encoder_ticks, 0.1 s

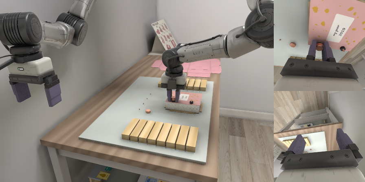R joints 35 15 -25 76 26 -102 20, 581 -223 1006, 0 0 -100, 0 -100 0, 94. L joints 41 19 -121 108 27 -73 -66, 158 51 839, 0 0 -100, 1 100 0, 20. Torso joints 642. Base. Camera 949 199 1224, -85 -34 -40, -34 94 -6
2441,2219,1765,2910,2346,882,2273,94,2518,2268,669,3280,2356,1222,1294,20,642,0,0,2048

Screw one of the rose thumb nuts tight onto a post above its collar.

2441,2218,1765,2910,2346,882,2273,94,2518,2268,667,3282,2356,1222,1292,15,642,0,0,2048
